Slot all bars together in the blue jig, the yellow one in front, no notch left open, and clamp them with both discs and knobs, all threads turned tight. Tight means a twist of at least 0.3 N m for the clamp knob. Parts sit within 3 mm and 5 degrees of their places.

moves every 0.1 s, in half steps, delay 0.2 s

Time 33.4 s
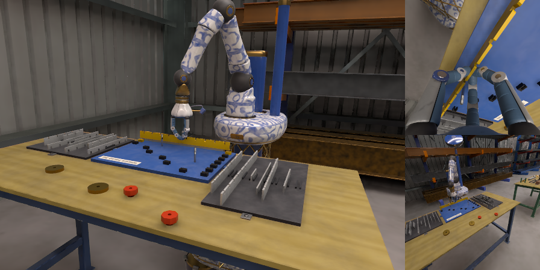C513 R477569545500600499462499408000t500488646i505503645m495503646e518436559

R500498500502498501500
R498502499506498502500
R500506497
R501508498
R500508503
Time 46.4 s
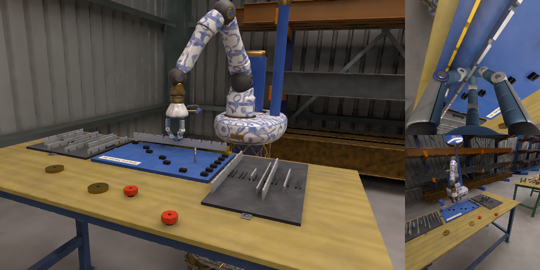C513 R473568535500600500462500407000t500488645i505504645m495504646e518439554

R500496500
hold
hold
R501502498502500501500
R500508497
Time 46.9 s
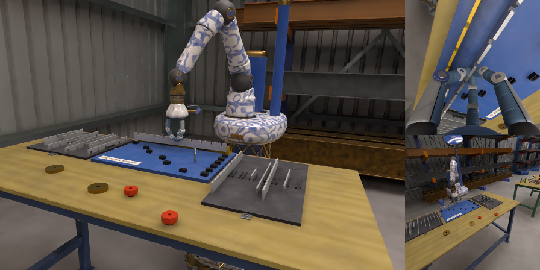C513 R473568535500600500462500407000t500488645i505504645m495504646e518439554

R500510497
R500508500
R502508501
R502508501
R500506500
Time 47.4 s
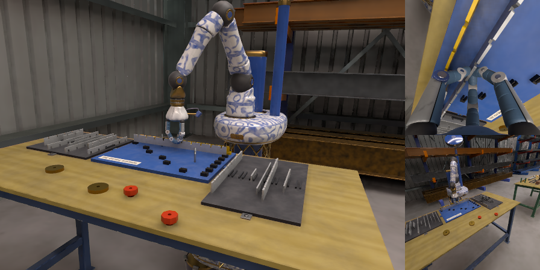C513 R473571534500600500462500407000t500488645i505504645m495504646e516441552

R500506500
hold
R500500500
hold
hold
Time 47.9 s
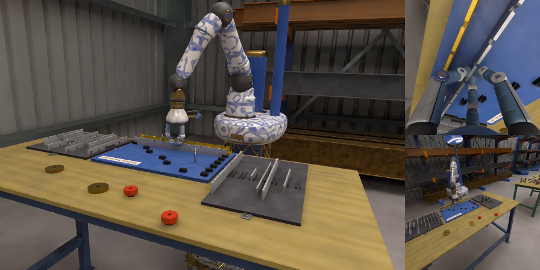C513 R473573534500600500462500407000t500488645i505504645m495504646e515442551

R500500500t500518489i478487482m523486481
Rt500506497i492495495m508495495
R500498500t500499500i501500500m499500500
Rt500499500i501501500m499501500
Rt500499500i501501500m499501500
R500498500t500498499i502501499m499501499
R500494500t500497499i502501499m498501499
R500490500
R502482501i503501500m496501500
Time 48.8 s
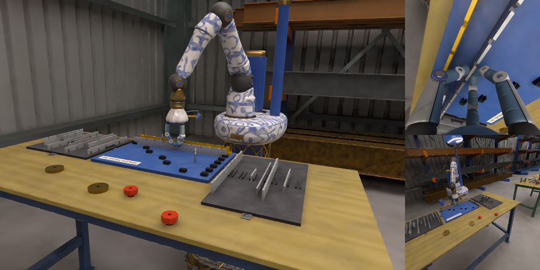C513 R473572534500600500462500407007t500484645i508506645m492506646e515442551

R502474501501498498500t500500501i505502501m495502501
R504464495501490498500t500501501m495502501
R511456486500480500500
R529460464500468500500i502501501
R546470445500456500500
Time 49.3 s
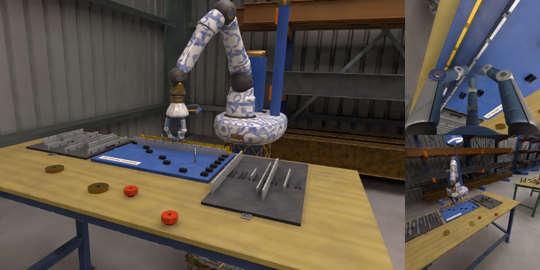C513 R474566533500600501467501406015t500483646i513507646m487508646e518439554

R562482424500444500500
R574490408501436498500
R582494401501430498500
R583496400498428499500e530510470
R583496400498430499500
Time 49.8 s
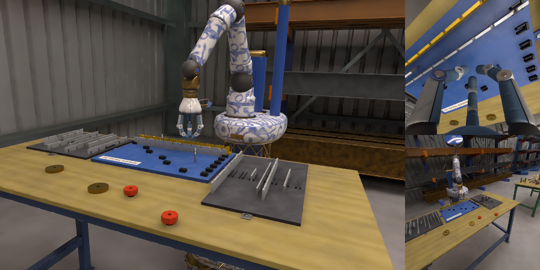C513 R492559512500600501523501403016t500484646i514508646m486508646e529436553

R583498400498430499500
R582498401498430499500
R578498406498432499500
R571504416498438499500
R560514427498448499500
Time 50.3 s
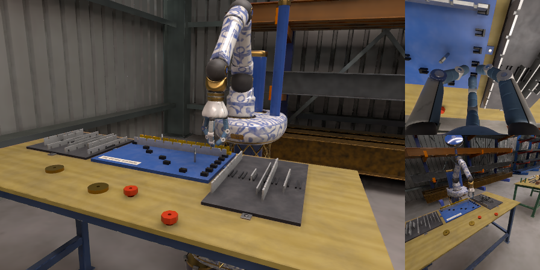C513 R515559485500600501578501438016t500484646i514508646m486508646e535442542

R540526450498466499500
R523532472498482499500
R508526489498492499500
R502518497
R500510500
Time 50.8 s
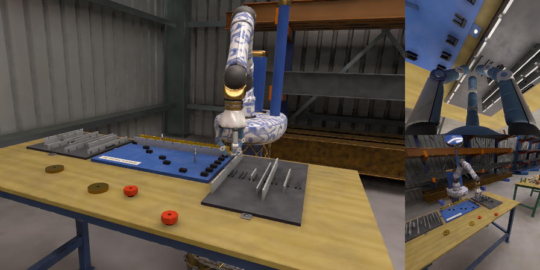C513 R525565473501600501593500463016t500484646i514508646m486508646e536449534

R499504502
hold
hold
hold
R498508499
R497516500498502499500
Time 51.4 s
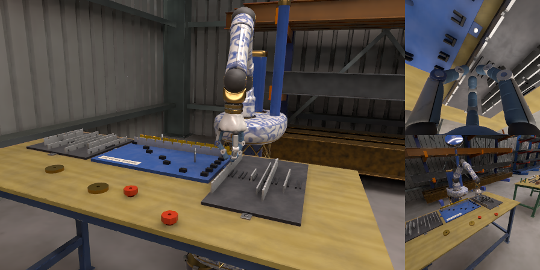C513 R525567473501600500593499463016t500484646i514508646m486508646e536450533

R497518500
R500518500
R502520501
R500520500
R500512500
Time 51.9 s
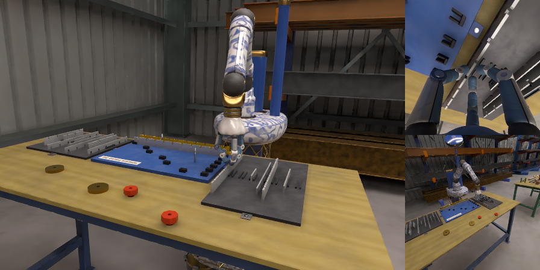C513 R525570473501600500593499462016t500484646i514508646m486508646e535451532

R500506500
hold
hold
hold
R500502500t500504500i496497500m504498500
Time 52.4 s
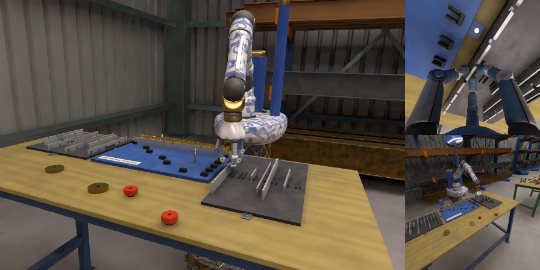C513 R525573473501600500593499462016t500484646i514508646m486508646e534453530

hold
Rt500504500i496497500m504498500
Rt500500501i495497500m504497500
Rt500499500i499500500m504497500
Rm504497500
Rm505497499
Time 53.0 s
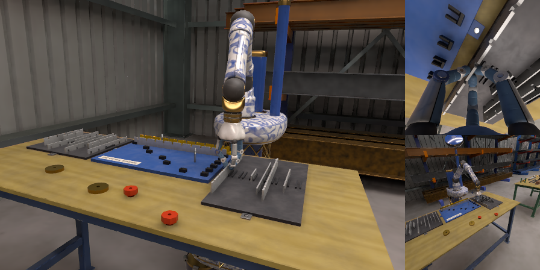C513 R525574473501600500593499462008t500486647i510506647m490506647e534453530

Rt500505498i494496497m506496497
Rt500515492i481489488m517489487
Rt500524486i472483478m526484477
R499496502t500525484i471483474m529483473
R499492502m528483474
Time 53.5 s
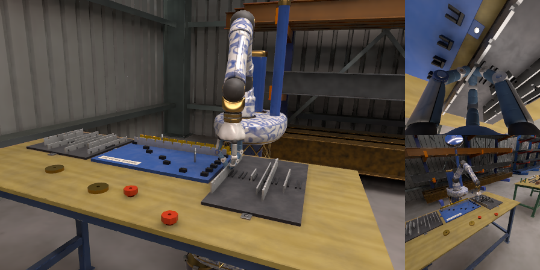C513 R525574473501600500593499462001t500487646i506504645m495504646e534453530

R500484500
R500474500
R500460500499506502500
R498446503500516500500
R490444513500526500500
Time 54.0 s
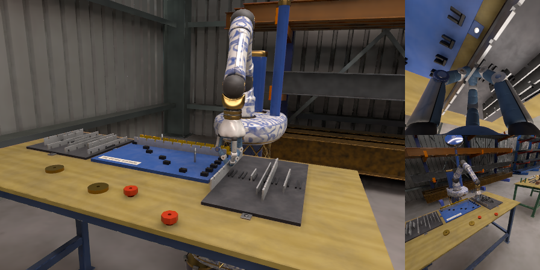C513 R525569473501600499592499461000t500488646i505504645m495504645e535450532

R480446523500534500500
R469456534500540500500
R460468543502544501500e506476529
R454478548502546501500e502480527
R453486550500544500500e495482524
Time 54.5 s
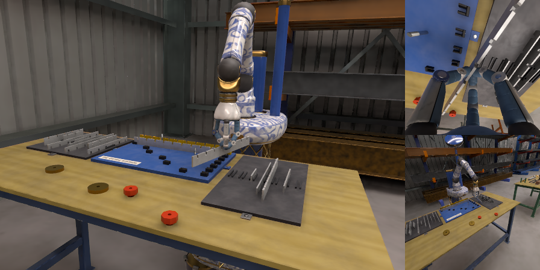C513 R519558479501600499577499436000t500489645i505504645m495504645e536444540

R452492551501544498500e492486521
R450494553501544498500
R450494553502544501500
R452494551502544501500
R452494551500544500500
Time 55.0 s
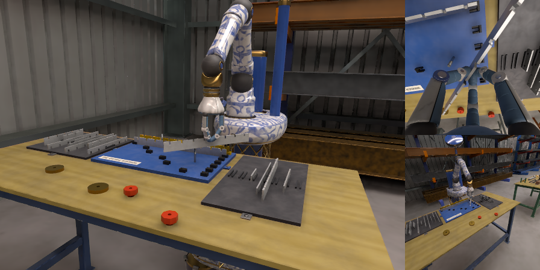C513 R505555494501600499540499408000t500489646i505504645m495504645e534438548

R452494551500544500500
R453496552502544501500
R454496551502544501500
R453496550502544501500
R453498550502544501500
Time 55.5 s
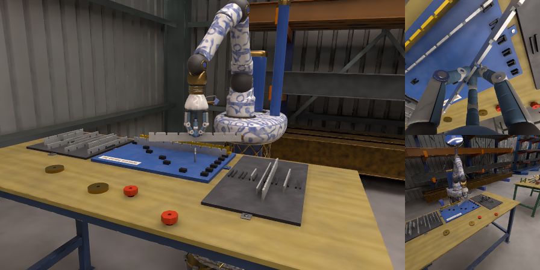C513 R493555506500600499503499400000t500489645i505504645m495504645e532436551

R458504546500540500500
R464510538500534500500
R473520530502524501500
R483530520502514501500
R490536510500508500500
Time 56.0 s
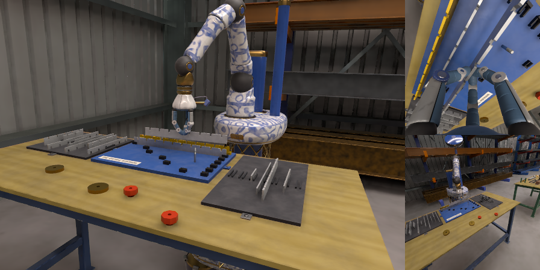C513 R481558519500600500465500406000t500489645i505504645m495504645e527437553

R496538505
R499530502
R500516500
hold
R500500500
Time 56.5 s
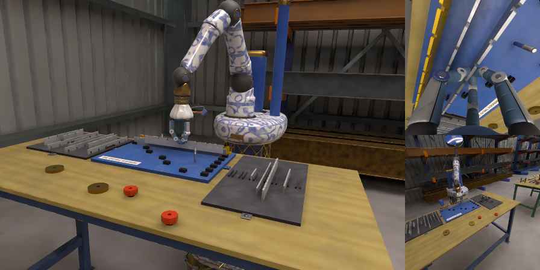C513 R479567520500600500462500408000t500489645i505504645m495504645e523441549

hold
hold
hold
hold
hold
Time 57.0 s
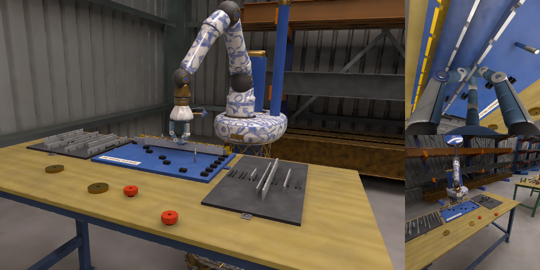C513 R479568520500600500462500407000t500489645i505504645m495504645e522441548

R501502498503500500500
R501506498
R501510498503498500500
R502510501
R502508501
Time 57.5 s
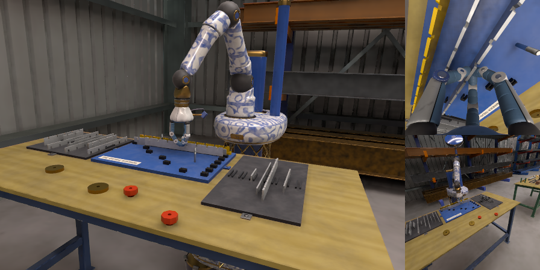C513 R479569520500600501462501407000t500489645i505504645m495504645e522442547

R499508502
R499508502
R500506500
R500502500
R500500500
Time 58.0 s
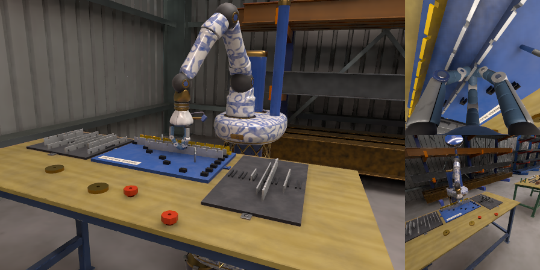C513 R479573520500600502463502407000t500489645i505504645m495504645e520444545

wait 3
R500498500t500513493i485491489m516491489
Rt500501500i499500500m501500500
Rt500499500i501500500m499500500
Rt500498500i501500500m499500500
R500498500t500498499i501500499m499500499
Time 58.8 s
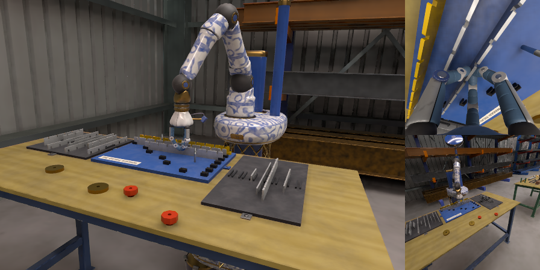C513 R479573520500600502463502407003t500487646i506505646m494505646e520444544

R502496501t500498499i502501499m498501499
R502494501t500498499m498501499
R500490500i502501500
R500482500t500501500
R500474500i503501500m497501500
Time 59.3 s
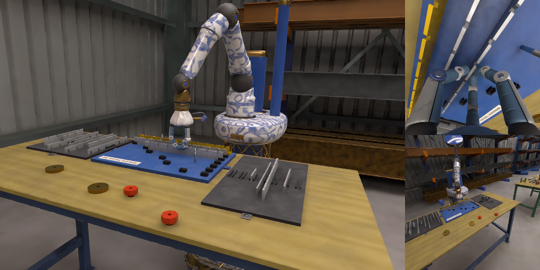C513 R479572520500600502463502407008t500484645i508506645m492506646e520444545

R502456501t500501501i504502501m495502501
R501442498500498500500
R512444491500490500500t500499501i503501501e532476524
R524454481500480500500
R549470462501468498500
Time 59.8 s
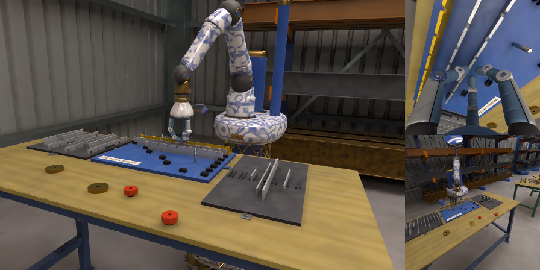C513 R480563520500600501464501407013t500485646i512508646m488507646e524439550

R568482446501458498500m499500500
R584494431498450499500
R596502422498444499500
R600504417498442499500
R602504417498442499500
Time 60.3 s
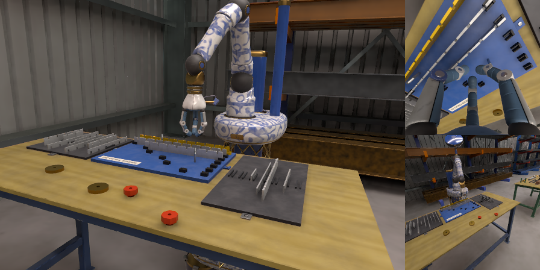C513 R497555506500600501501501400016t500484647i514508646m486508646e535436551

R602504417498442499500
R601506418500442497500
R601506418498442499500e532526461
R601504418498444499500e533528460
R601504418498442499500e530532457
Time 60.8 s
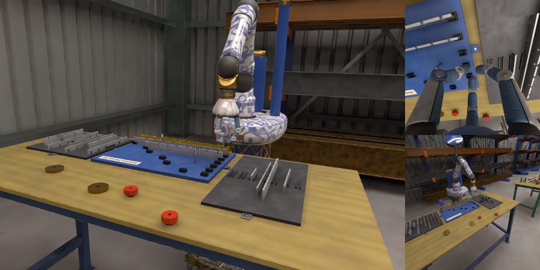C513 R525557484500600501554501416016t500484647i514508646m486508646e543442542

R597506420497444498500e527538458
R587512428497450498500
R574520441498456499500
R550530460498470499500
R528536476497484500500
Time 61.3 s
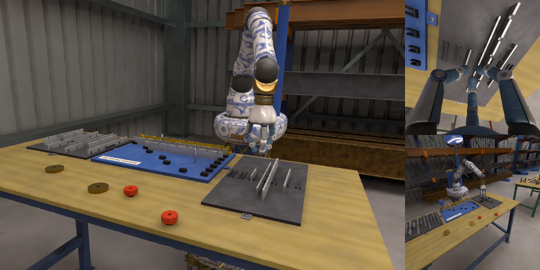C513 R550559465501600501586500449016t500484647i514508646m486508646e549450532

R511528488
R502518497
R499508502
hold
R500500500
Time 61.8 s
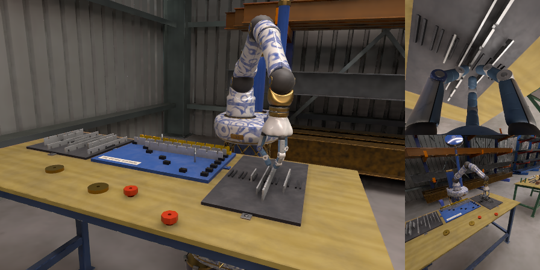C513 R557566458500600500593500463016t500484647i514508646m486508646e552458526

hold
hold
R499500502
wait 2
R500506500
R499514502501500498500
R499518502
R498518499
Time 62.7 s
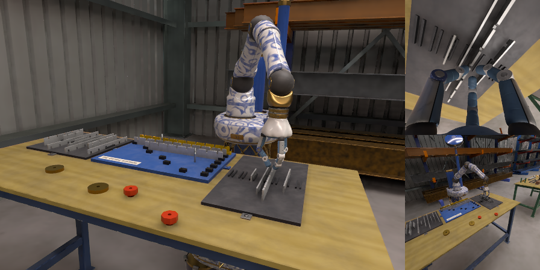C513 R557568459501600500593499463016t500484647i514508646m486508646e551458525

R500518500
R499518502
R499514502
R500508500
hold
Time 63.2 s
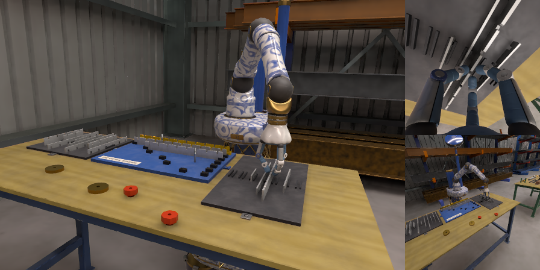C513 R557572459501600500593499463016t500484647i514508646m486508646e551460524

hold
hold
Rt500505500i497498500m504498500
R500502500
Rt500505500i496498500
Rt500499500i496498500m504498500
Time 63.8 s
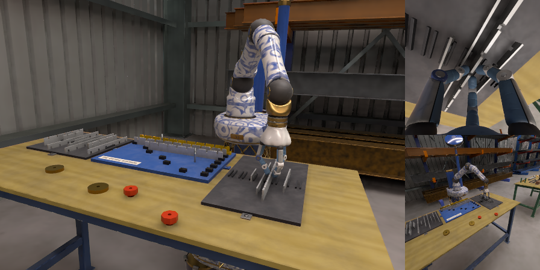C513 R557573459501600500593499463013t500486647i513507646m487507646e551461523

Rt500499500i501500500m504497500
Ri501500500m504497500
Rm505497500
Rm505497499
Rt500507497i493496496m507495495
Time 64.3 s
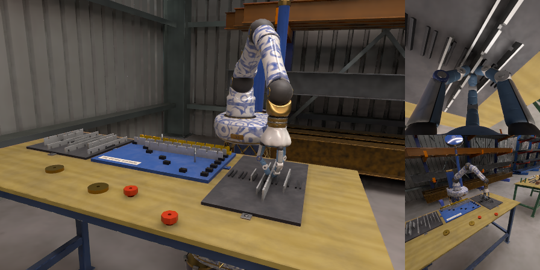C513 R557574459501600500593499463008t500486647i511506646m492505647e551461523

R497498500t500516491i481489488m518489486
R497496500t500525485i472484478m527483475
R500492500t500526483i473484477m527483474
R502482501t500525484
R500472500
